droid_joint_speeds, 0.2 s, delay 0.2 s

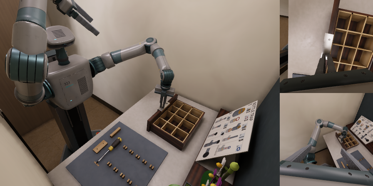R joints 129 7 -34 97 114 -99 -116, 276 90 677, 18 67 -72, 84 -48 -24, 128. L joints 119 49 -125 101 -74 75 149, 603 342 134, 0 0 -100, 97 25 0, 8. Torso joints 672. Base. Camera 914 -410 849, -45 66 -60, 81 58 3

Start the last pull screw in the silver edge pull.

[0.00, 0.00, 0.00, 0.00, 0.00, 0.00, 0.00, 0.00, -0.04, 0.00, -0.01, 0.00, -0.03, -0.03, 0.00, 1.00, 0.000, 0.000, 0.000, 0.00]
